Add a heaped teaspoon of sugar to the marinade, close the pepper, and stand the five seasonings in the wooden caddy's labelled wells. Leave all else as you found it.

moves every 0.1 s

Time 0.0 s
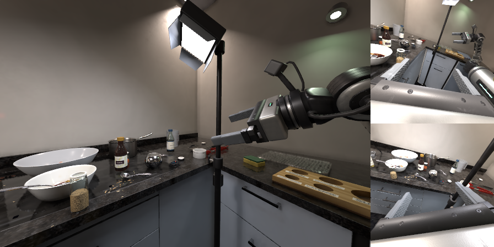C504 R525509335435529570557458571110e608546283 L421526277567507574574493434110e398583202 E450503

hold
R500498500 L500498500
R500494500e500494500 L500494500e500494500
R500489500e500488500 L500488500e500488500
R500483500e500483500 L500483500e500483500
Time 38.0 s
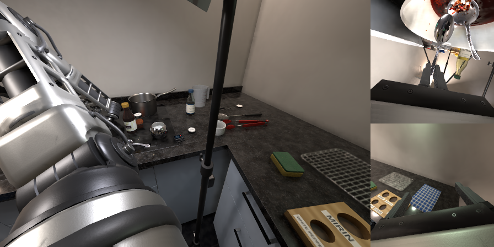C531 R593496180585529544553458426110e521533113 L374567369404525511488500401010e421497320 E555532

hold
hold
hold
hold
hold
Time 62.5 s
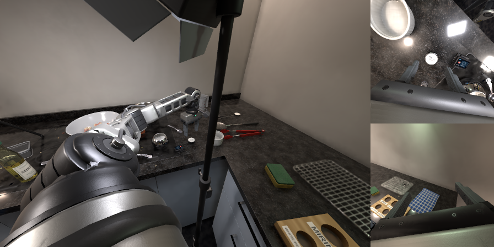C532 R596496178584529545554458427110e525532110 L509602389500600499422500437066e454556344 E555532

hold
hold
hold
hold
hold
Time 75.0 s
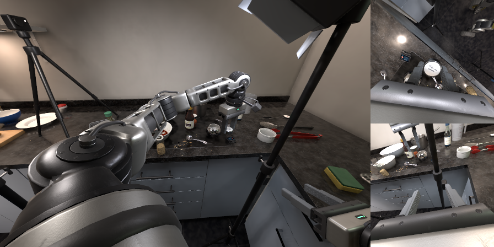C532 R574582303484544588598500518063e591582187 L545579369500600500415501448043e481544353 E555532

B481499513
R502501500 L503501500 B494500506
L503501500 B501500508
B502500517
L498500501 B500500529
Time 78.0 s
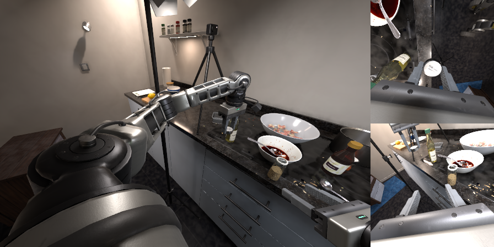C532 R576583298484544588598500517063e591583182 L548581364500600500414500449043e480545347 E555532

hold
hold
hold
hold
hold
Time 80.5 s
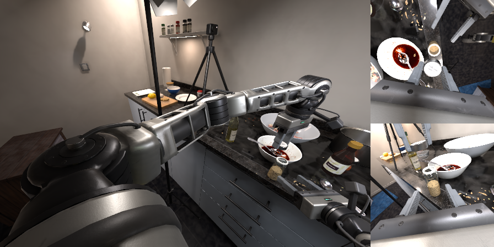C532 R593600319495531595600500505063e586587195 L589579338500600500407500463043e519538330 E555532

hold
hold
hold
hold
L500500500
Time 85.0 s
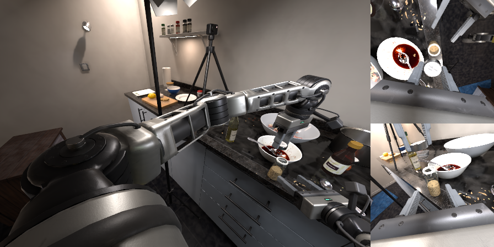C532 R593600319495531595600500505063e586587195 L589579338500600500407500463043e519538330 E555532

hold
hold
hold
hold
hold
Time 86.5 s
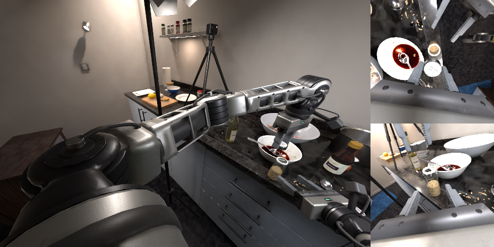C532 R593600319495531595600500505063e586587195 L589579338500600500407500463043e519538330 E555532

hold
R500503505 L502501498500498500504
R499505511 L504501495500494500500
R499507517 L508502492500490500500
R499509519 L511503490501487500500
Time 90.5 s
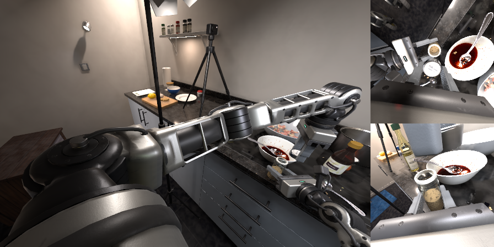C532 R592606335495531595600501505039e582583212 L599582328500600499542501591043e530541318 E555532

hold
hold
hold
hold
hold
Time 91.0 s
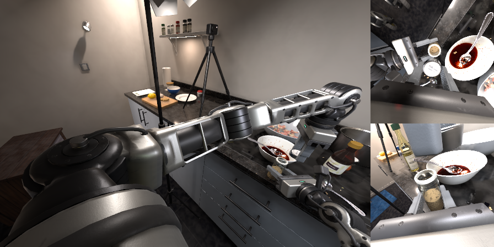C532 R592606335495531595600501505039e582583212 L599582328500600499542501591043e530541318 E555532

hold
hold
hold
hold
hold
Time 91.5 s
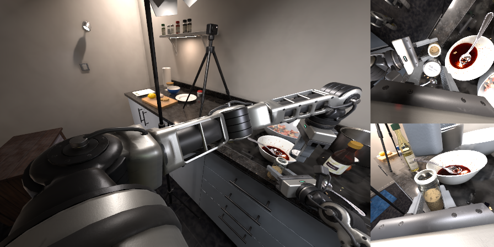C532 R592606335495531595600501505039e582583212 L599582328500600499542501591043e530541318 E555532

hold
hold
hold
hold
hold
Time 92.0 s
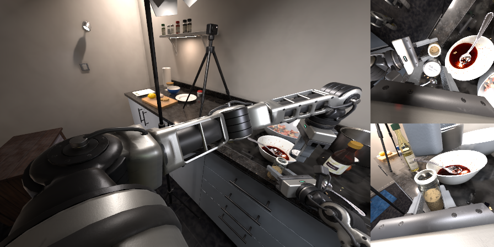C532 R592606335495531595600501505039e582583212 L599582328500600499542501591043e530541318 E555532

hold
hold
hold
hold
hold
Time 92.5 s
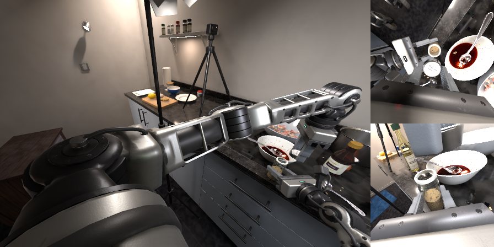C532 R592606335495531595600501505039e582583212 L599582328500600499542501591043e530541318 E555532

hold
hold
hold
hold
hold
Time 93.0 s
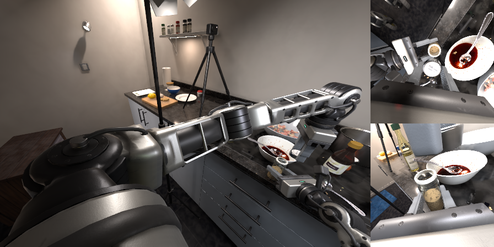C532 R592606335495531595600501505039e582583212 L599582328500600499542501591043e530541318 E555532

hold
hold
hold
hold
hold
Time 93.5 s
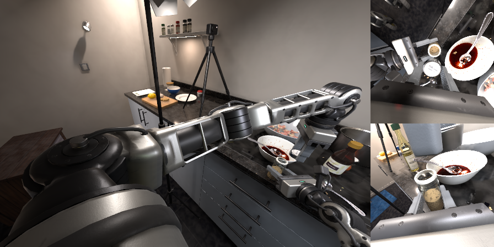C532 R592606335495531595600501505039e582583212 L599582328500600499542501591043e530541318 E555532

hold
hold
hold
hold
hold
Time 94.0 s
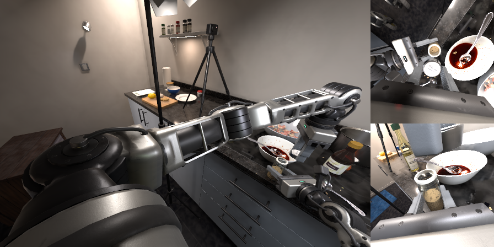C532 R592606335495531595600501505039e582583212 L599582328500600499542501591043e530541318 E555532

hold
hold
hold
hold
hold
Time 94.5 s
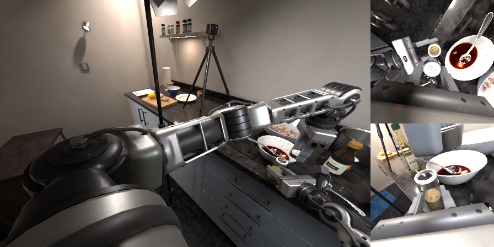C532 R592606335495531595600501505039e582583212 L599582328500600499542501591043e530541318 E555532

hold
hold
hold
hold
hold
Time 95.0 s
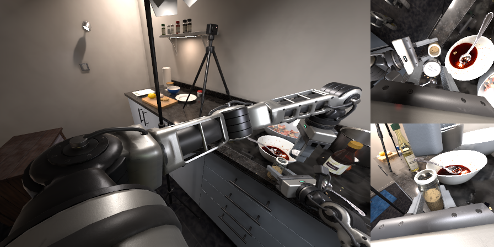C532 R592606335495531595600501505039e582583212 L599582328500600499542501591043e530541318 E555532

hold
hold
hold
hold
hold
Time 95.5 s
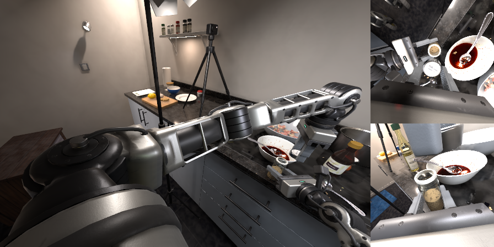C532 R592606335495531595600501505039e582583212 L599582328500600499542501591043e530541318 E555532

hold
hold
L496504502e496508503
L491508503
L487511505
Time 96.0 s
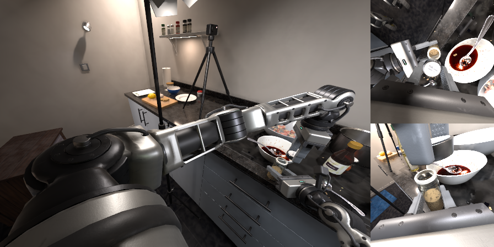C532 R592606335495531595600501505039e582583212 L597584329500600499542501591043e528545320 E555532

L487512505
L489512505
L491511504
L495510502
L498509500
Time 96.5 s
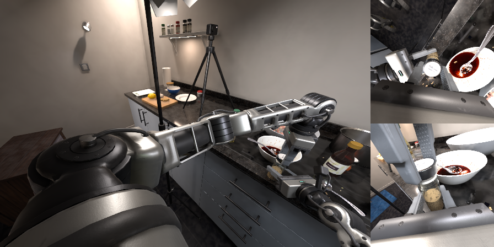C532 R592606335495531595600501505039e582583212 L592590331500600499542501591043e523551324 E555532

L500508500
L500507501
hold
L500501500
hold
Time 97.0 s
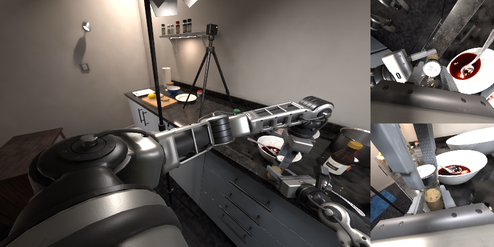C532 R592606335495531595600501505039e582583212 L592593331500600499542501591043e522552324 E555532

hold
hold
hold
hold
hold
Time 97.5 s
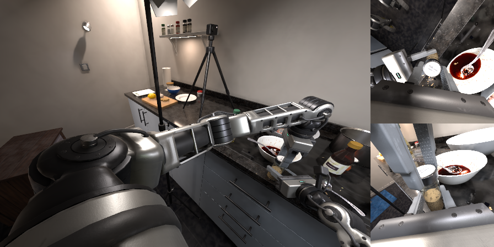C532 R592606335495531595600501505039e582583212 L592593331500600499542501591043e522552324 E555532

hold
hold
hold
hold
hold
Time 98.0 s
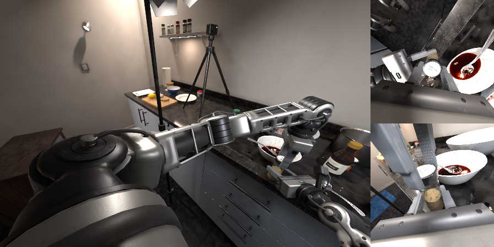C532 R592606335495531595600501505039e582583212 L592593331500600499542501591043e522552324 E555532

hold
hold
hold
hold
L500502500500508500500
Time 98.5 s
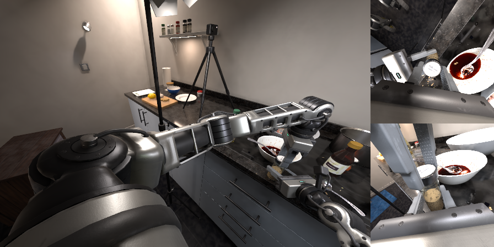C532 R592606335495531595600501505039e582583212 L592593331500600499543501590043e522552324 E555532

L500503500500518500500
L500503500500532499500
L499501500499545499500
L500501500499552500500
L500501500500553500500
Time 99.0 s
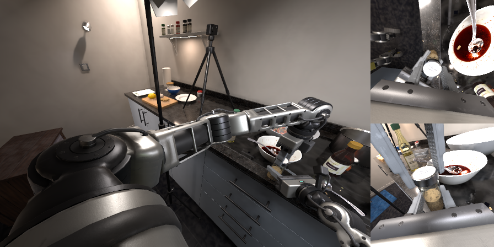C532 R592606335495532595600501505039e582583213 L592593331500600499592501538043e522550325 E555532

L500501500500553500500
L500501500500553500500
L500501500499553499500
L500501500499553499500
L500501500500553500500
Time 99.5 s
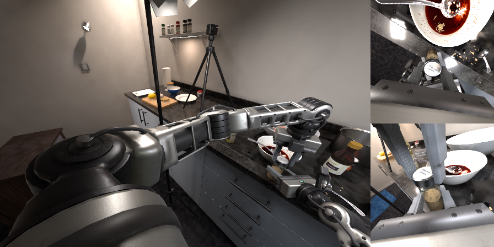C532 R592606335495531595600501505039e582583213 L592593331500600499583500444043e521548327 E555532

L501501500500553500500
L501501500499553499500
R500500500500500499500 L500501500499553499500e499501501
L500501499499553499500
L501501499500553500500
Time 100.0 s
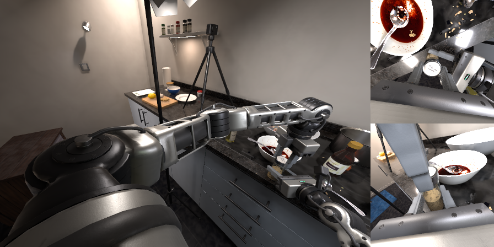C532 R592606335495531595600501505039e582584212 L592593331500600500500500400043e521547327 E555532

L501501499499553500500
L501501499499553500500
L500501499499553500500
L500501499499553500500
L500501499499553500500
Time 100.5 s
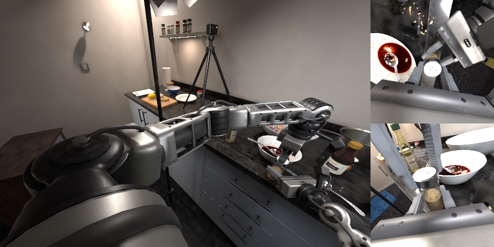C532 R592606335495531595600501505039e582584212 L592594331500600500417500444043e521545328 E555532

L500501499499551500500
L500501499499539500500
L500501499499526500500
L500501499499520501500
L500501499499519501500
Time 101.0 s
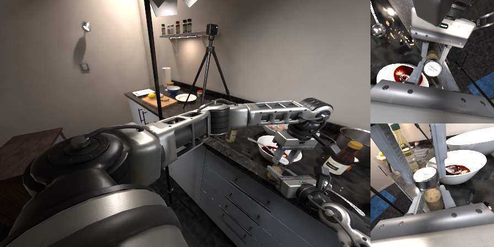C532 R592606335495531595600501505039e582584212 L592594331500600500400500500043e521544328 E555532

L500501499499519500500
L499501499499518500500
L499501499499518500500
L500501499499519501500
L500501499499519501500
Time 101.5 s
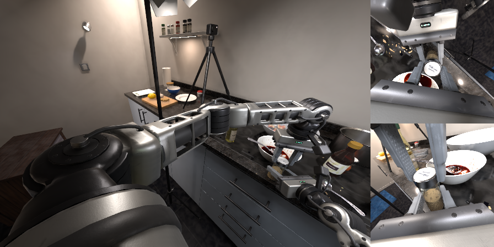C532 R592606335495531595600501505039e582584212 L592594331500600499406500534043e521543328 E555532

L500501499500519500500
L499501499500519500500
L499501500499519500500
L500501500499520501500
R499500500 L499501500500519501500
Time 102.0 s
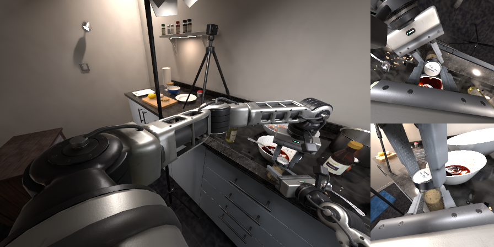C532 R592606336496531595600500504039e582584213 L592594331499600499423500564043e521543328 E555532

L499501501500514500500
L500501501500509500500
L500501501500507500500
L500501501501507500500
L500501501500508500500
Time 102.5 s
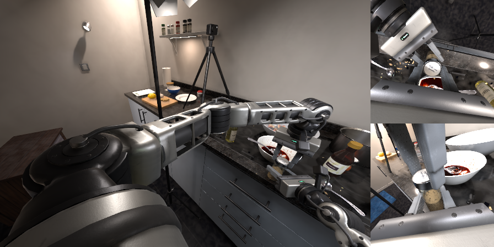C532 R592606336496531595600500504038e582584213 L592594331500600499433500574043e521543328 E555532

L500501501500508500500
R500500500500500500500 L500500500500499500500
hold
hold
hold
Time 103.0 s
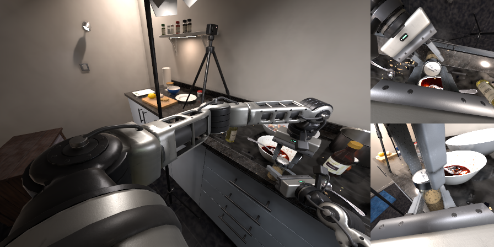C532 R592606336496531595600500504038e582584212 L592594331500600499434501575043e521542328 E555532

hold
hold
hold
hold
hold
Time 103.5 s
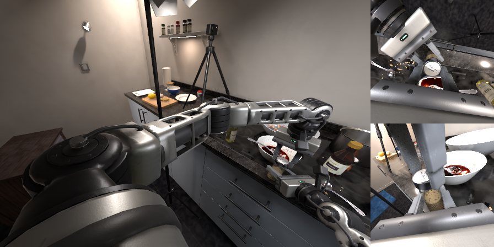C532 R592606336496531595600500504038e582584212 L592594331500600499434501575043e521542328 E555532

hold
hold
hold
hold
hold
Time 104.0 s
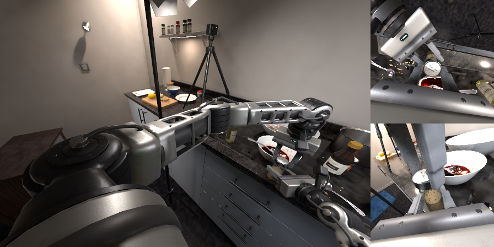C532 R592606336496531595600500504038e582584212 L592594331500600499434501575043e521542328 E555532

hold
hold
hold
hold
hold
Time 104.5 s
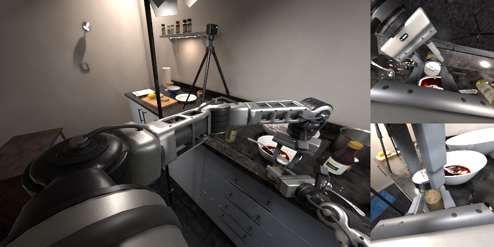C532 R592606336496531595600500504038e582584212 L592594331500600499434501575043e521542328 E555532

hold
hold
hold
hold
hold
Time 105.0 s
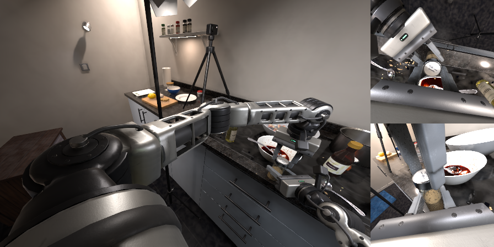C532 R592606336496531595600500504038e582584212 L592594331499600499434501575043e521542328 E555532

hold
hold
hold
L500500500500499500500
hold
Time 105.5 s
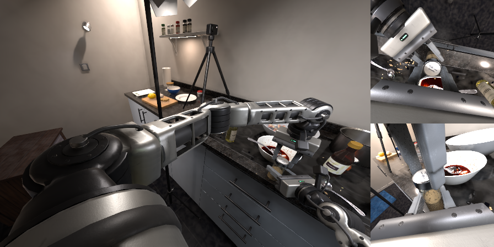C532 R592606336496531595600500504038e582584212 L592594331499600499434500575043e521542328 E555532

hold
hold
hold
hold
hold
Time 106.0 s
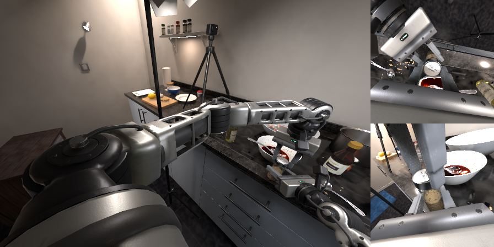C532 R592606336496531595600500504038e582584212 L592594331499600499433500575043e521542328 E555532

hold
hold
hold
hold
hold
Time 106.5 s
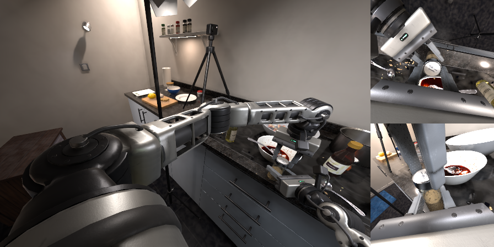C532 R592606336496531595600500504038e582584212 L592594331499600499433500575043e521542328 E555532

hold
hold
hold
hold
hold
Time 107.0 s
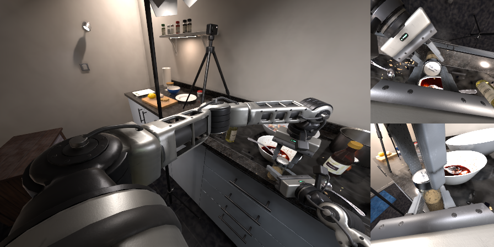C532 R592606336496531595600500504038e582584212 L592594331499600499433500575043e521542328 E555532

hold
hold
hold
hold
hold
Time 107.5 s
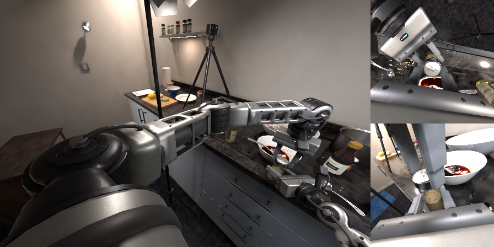C532 R592606336496531595600500504038e582584212 L592594331499600499433500575043e521542328 E555532

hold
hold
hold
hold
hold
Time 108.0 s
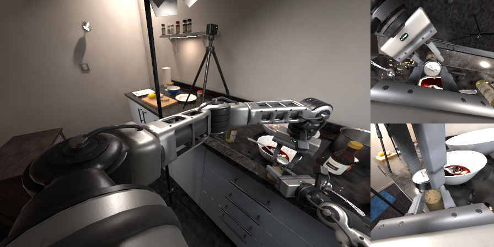C532 R592606336496531595600500504038e582584212 L592594331499600499433500575043e521542328 E555532

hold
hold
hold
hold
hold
